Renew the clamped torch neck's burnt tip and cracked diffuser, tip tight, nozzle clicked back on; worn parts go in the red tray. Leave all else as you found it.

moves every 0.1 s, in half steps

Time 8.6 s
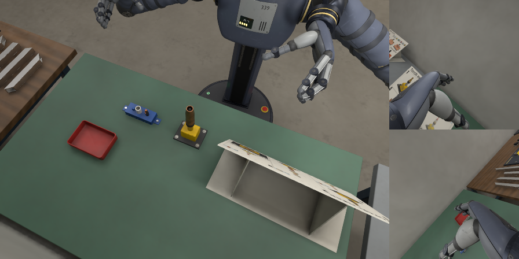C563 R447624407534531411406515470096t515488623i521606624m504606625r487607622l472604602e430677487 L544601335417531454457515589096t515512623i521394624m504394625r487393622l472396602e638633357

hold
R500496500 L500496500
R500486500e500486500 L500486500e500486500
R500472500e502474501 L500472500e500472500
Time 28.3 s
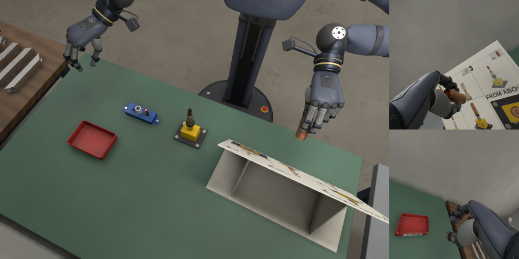C563 R421643377472594480424466445024t515527624i524567625m506566625r490540566l478539560e427575471 L571645328490588454517547586020t514473624i524437625m506438625r490457556l478458551e662612370

R498498501
R492496506500502500500
R484494512498506501500
R476492519498510501500
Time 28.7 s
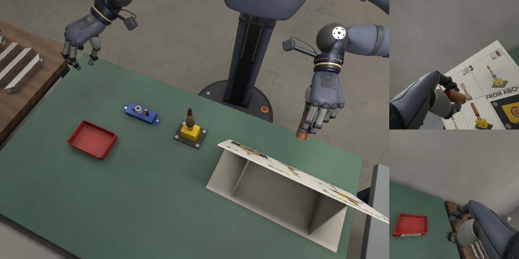C563 R419642378472594480423465447024t515527624i524567625m506566625r490540566l478539560e427575473 L571645328490588454517547587020t514473624i524437625m506438625r490457556l478458551e662612370

R471488525498512499500e500504525
R465488530498514499500e498508531
R462490535496516499500e497516536
R460492541496518499500e496522540
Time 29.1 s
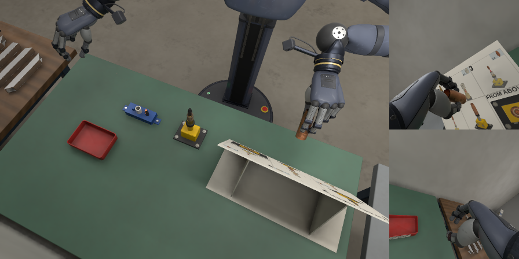C563 R411640385470593481417465456024t515527624i524567625m506566625r490540566l478539560e426578479 L571645328490588454517547586020t514473624i524437625m506438625r490457556l478458551e662612370

R461494546497520497500e498524541
R463498546497522495500e496532540
R467504545498520493500e496540538
R472510544498520491500e495548536
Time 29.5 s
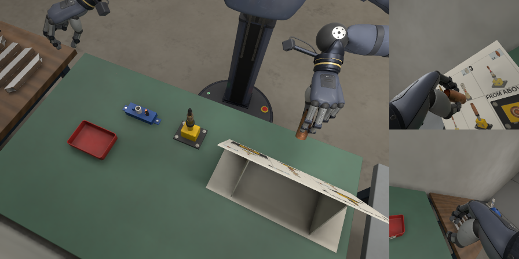C563 R403640395471594483410467470024t515527624i524567625m506566625r490540566l478539560e426585489 L571645328490588454517547586020t514473624i524437625m506438625r490457556l478458551e662612370

R479516540497518489500e496552532
R487522532497516487500e496554524
R498526524499514487500e495564511
R509530513500512485500e494564507 Lt503482495
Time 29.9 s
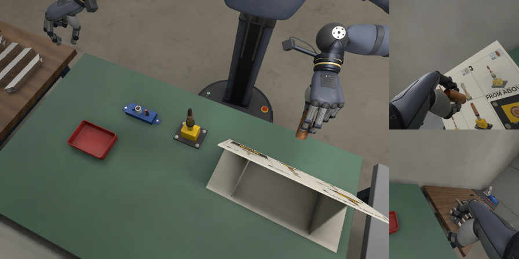C563 R401644402478596484405476482024t515527624i524567625m506566625r490540566l478539560e424598494 L571645329490588454517547586020t514473624i524437625m506438625r490457556l478458551e662612370

R518530501498508483500
R526530488500504484500e494570484 Le501500498
R535526478502498484500e494570469
R547522463502494484500e493568457
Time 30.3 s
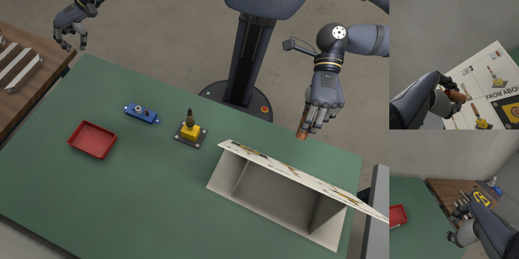C563 R407650400490598484402488485024t515527624i524567625m506566625r490540566l478539560e423612491 L571645328490588454517547586020t514473624i524437625m506438625r490457556l478458551e662612370

R553516456502492486500e495558449 Le496494499
R556504451503488488500e496546443
R559498449503486490500e498536437
R561490448503484495500e499526434
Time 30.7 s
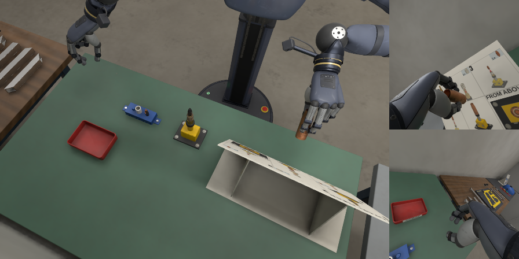C563 R419652389501599486403497477024t515527624i524567625m506566625r490540566l478539560e422623478 L571645328490588454517547586020t514473624i524437625m506438625r490457556l478458551e662612370

R563482448505482497500e500516430
R563476450504482499500e502506428
R560472454503482503500e504498431
R556470459503482505500e504488437
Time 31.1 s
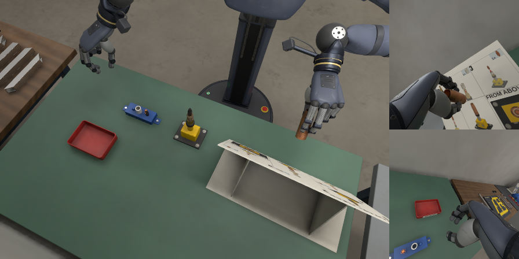C563 R433647378502599490407498464024t515527624i524567625m506566625r490540566l478539560e423625463 L571645328490588454517547586020t514473624i524437625m506438625r490457556l478458551e662612370

R551468464505484505500e506484439
R547466469504484507500e506482446
R542468474502486509500e506478454
R537470479502488509500e506480460
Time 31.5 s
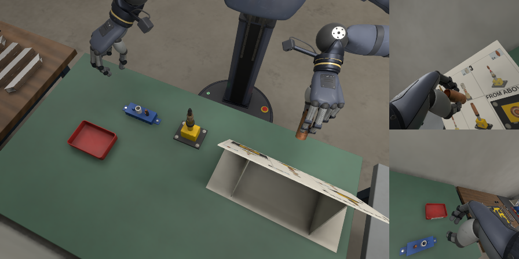C563 R444640371497600492412494453024t515527624i524567625m506566625r490540566l478539560e424620450 L571645328490588454517547587020t514473624i524437625m506438625r490457556l478458551e662612370

R531472483502490507500e507482465
R526478488502492507500e508482469
R519482491502494507500e507488475
R512486493501496504500e504488485
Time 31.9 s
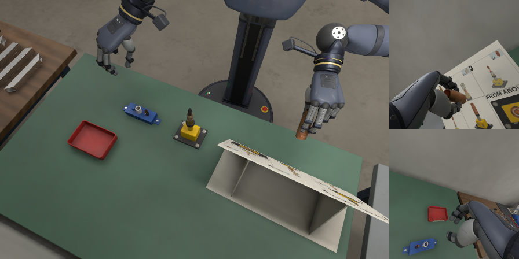C563 R449635368492599494416490447024t515527624i524567625m506566625r490540566l478539560e426617443 L571645328490588454517547586020t514473624i524437625m506438625r490457556l478458551e662612370

R507492498
R502496501500498500500
R502500501
hold
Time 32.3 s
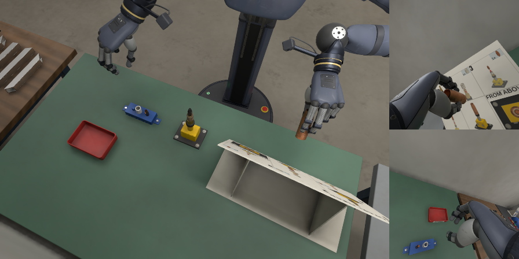C563 R450634368491599494417489446024t515527624i524567625m506566625r490540566l478539560e426616443 L571645328490588454517547586020t514473624i524437625m506438625r490457556l478458551e662612370

hold
R528500489506502493500e510486472
R558502478510506486500e518468449
R565504472507516487500e524452440
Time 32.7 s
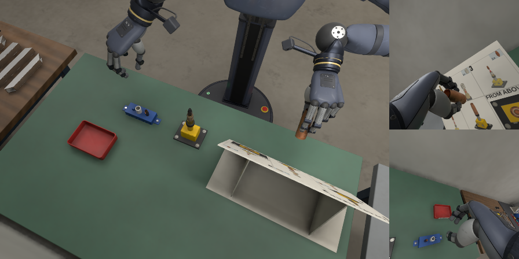C563 R458635365498600499414497449024t515527624i524567625m506566625r490540566l478539560e428613437 L571645328490588454517547586020t514473624i524437625m506438625r490457556l478458551e662612370

R559506474504526493500e527440443 Le498498499
R548508482501530496500e529434452
R538508487501532498500e532436457
R536508489501536498500e536444456
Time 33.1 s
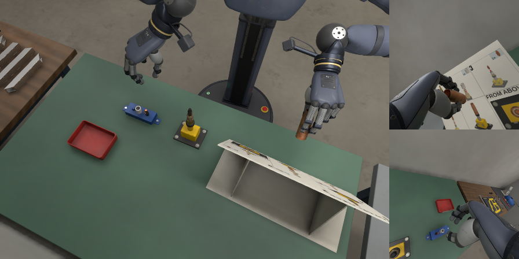C563 R469637361500600500404500470024t515527624i524567625m506566625r490540566l478539560e435599426 L571645328490588454517547586020t514473624i524437625m506438625r490457556l478458551e662612370

R543512485500542500500e549444447
R562518477500558500500e574436431
R579522469500574500500e601440417
R585524467500580500500e615454419
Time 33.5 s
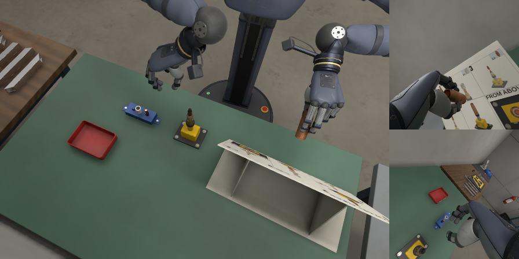C563 R483641355500600500402500518024t515527624i524567625m506566625r490540566l478539560e451586411 L571645328491588454517547586020t514473624i524437625m506438625r490457556l478458551e662612370

R580530471500582500500e615466431
R557540480500580500500e600478450
R536546489500576500500e578494465
R522542495501562498500e568484477
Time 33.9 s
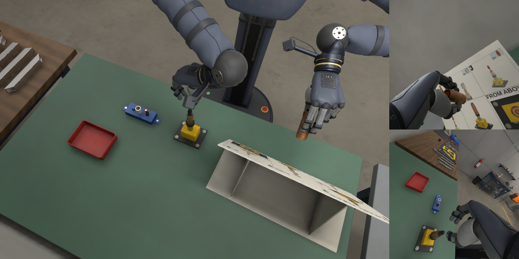C563 R495650351499600501428499570024t515527624i524567625m506566625r490540566l478539560e473581399 L571645328490588454517547586020t514473624i524437625m506438625r490457556l478458551e662612370

R513534497501546498500e571464490
R505516497498526499500e547472496
Re515490500
hold
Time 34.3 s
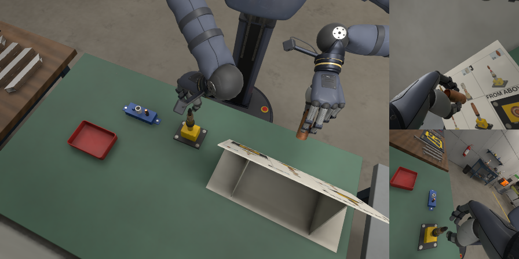C563 R496653351499600500441500581024t515527624i524567625m506566625r490540566l478539560e483577397 L572645328490588454517547586020t514473624i524437625m506438625r490457556l478458551e662612370

hold
hold
hold
hold
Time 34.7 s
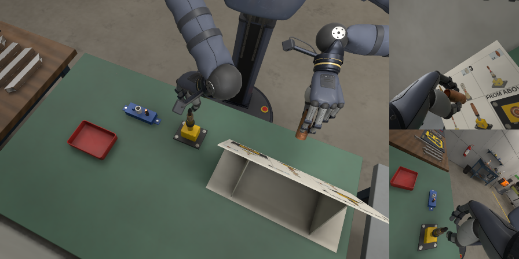C563 R496654351500600500440500580024t515527624i524567625m506566625r490540566l478539560e483576397 L571645328490588454517547586020t514473624i524437625m506438625r490457556l478458551e662612370

hold
hold
R499518502500494500500
R500538500500488500500
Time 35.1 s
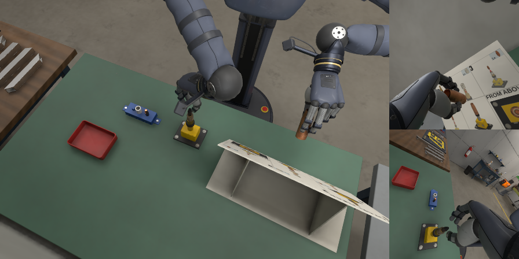C563 R496656351500600500438500578024t515527624i524567625m506566625r490540566l478539560e483577397 L571645328490588454517547586020t514473624i524437625m506438625r490457556l478458551e662612370

R502544501500490500500
R502542501500494500500 Lt501482495
R499534502500496500500
R499526502500496500500
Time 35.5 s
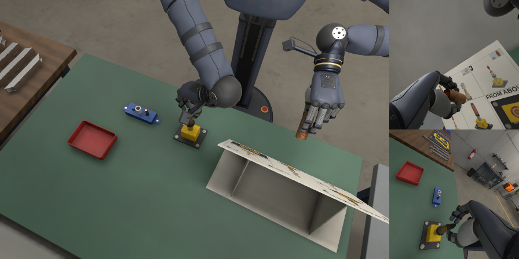C563 R496665351500600500434500575024t515527624i524567625m506566625r490540566l478539560e483582395 L571645328490588454517547587020t514473624i524437625m506438625r490457556l478458551e662612370

R499514502
hold
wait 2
Rt500506500i500496500m500496500
hold
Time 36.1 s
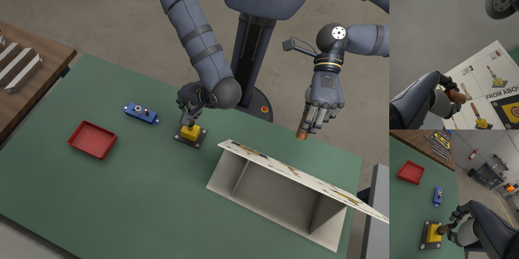C563 R496666351500600500434500575019t515530625i524565625m506564625r490540566l478539560e483583395 L571645328490588454517547586020t513473624i524437625m506438625r490457556l478458551e662612370

Rt500506500i500496500m500496500
Rt500505500i500496500m500496500
Rt500505500i500496500m500496500
Rt500500499i500496500m500495500
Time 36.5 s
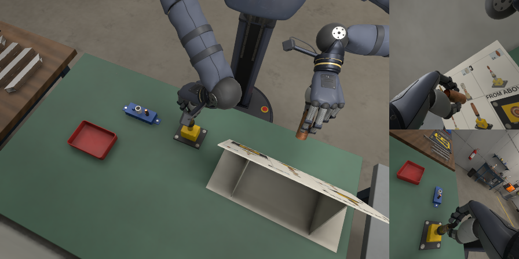C563 R496666351500600500434500575010t515534625i524560625m506559625r490540566l478539560e483583395 L571645328490588454517547587020t513473624i524437625m506438625r490457556l478458551e662612370

Rt500499499i500496500m500495500
Ri500496500m500495500
Ri500495500m500495500
Rm500495500
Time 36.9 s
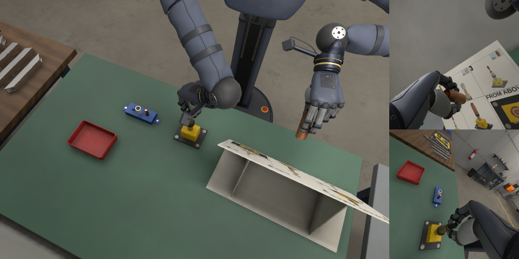C563 R496666351500600500434500575007t514532624i524556626m506553626r490540566l478539560e483583395 L571645328490588454517547586020t513473624i524437625m506438625r490457556l478458551e662612370

Rt501506499i499498499m500499499
Rt502513496i498496497m500497497r500500497l501500497
Rt502518494i498493497m500494496
Ri498492497r500500497 Lt503482495
Rt502510497i499493498m499496498r500500497l501500498
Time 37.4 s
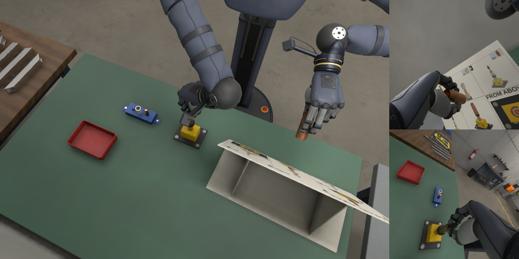C563 R496666351500600501434500575004t514536623i524556625m507553625r491540563l479539557e483583395 L571645328490588454517547587020t514473624i524437625m506438625r490457556l478458551e662612370

Rl501500498
R498500499500476500500r499500497l500500498e482506504
R498500499500434500500r499500497l500500498e468498510
R498498501501408498500e458488518
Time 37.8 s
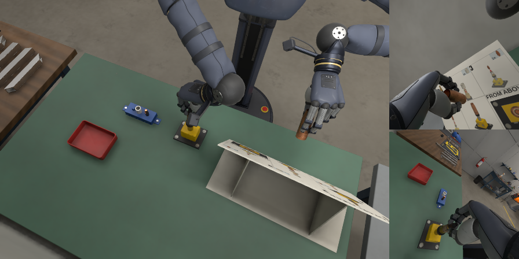C563 R496666351500600501418499558003t515535624i524556626m505551624r490540560l479539554e480583396 L571645328490588454517547587020t514473624i524437625m506438625r490457556l478458551e662612370

R499498502500398500500t501513496i498491497r500501497l500501498e446492523
R499500502498398499500t499514496m500497499e431508527
R499500502498398499500t498515495i498490496m500497499e421520531
R498498501500398500500t496514495r500501499l500501499
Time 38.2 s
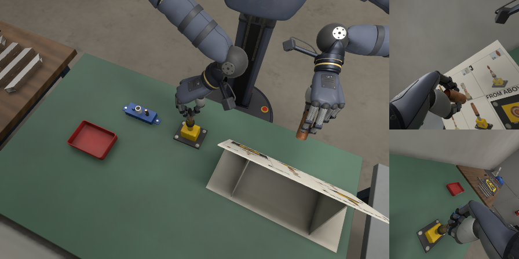C563 R496666351500600500401500484000t519538624i524556626m505549623r490541557l479540552e465584401 L571645328490588454517547587020t514473624i524437625m506438625r490457556l478458551e662612370

R498498499500398500500i497488495m501499500
R498498499500398500500t493513495m501500500r500501499l500501499e434484553
R498498499498398499500t496513495i497491497m500499499r500501499
R499498498499396498500e431494566
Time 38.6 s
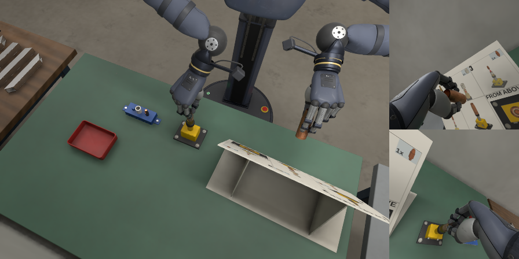C563 R496666351500600500441500419000t520539623i524557626m505546622r490542556l478541551e451582413 L571645329490588454517547586020t514473624i524437625m506438625r490457556l478458551e662612370

R501498498500396500500
R501496498500404500500t497513495i497487495r499501500e452498556
R501496498500416500500
R502498499500424500500
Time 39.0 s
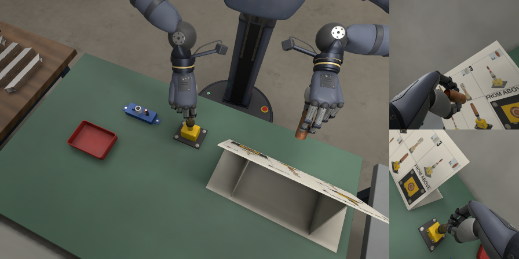C563 R495666351499600500510500400000t521541623i524557626m505545621r490543556l478542551e440582424 L571645328490588454517547586020t514473624i524437625m506438625r490457556l478458551e662612370

R502498499501434498500e498480516
R502496499501444498500e500490508
R505496497498450499500e483528508
R505496497498452499500e473558507
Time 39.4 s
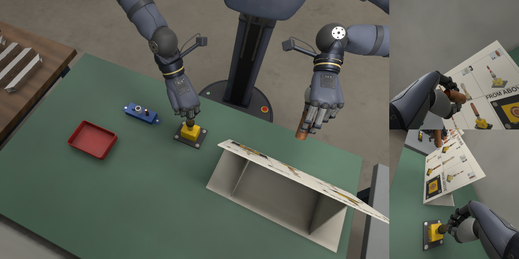C563 R495666351500600500552500414000t521540623i524557626m505545621r489543556l478542551e438582427 L571645328490588454517547586020t514473624i524437625m506438625r490457556l478458551e662612370

R502496499500448500500
R504496499500440500500
R504496499500436500500
R504496501500428500500
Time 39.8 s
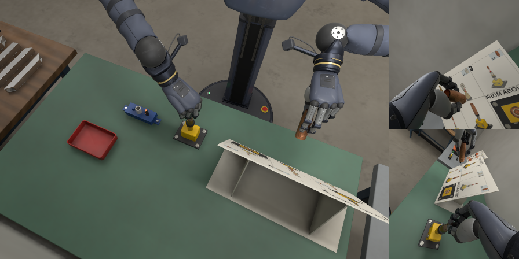C563 R495666351500600500583500444000t521540623i524557626m505545621r489543556l478542551e434597427 L571645328490588454517547586020t514473624i524437625m506438625r490457556l478458551e662612370

R506496502500414500500i497487495m501502502e524548457
R506496502502402501500
R506496502502396501500e556530430
R505498503502394499500
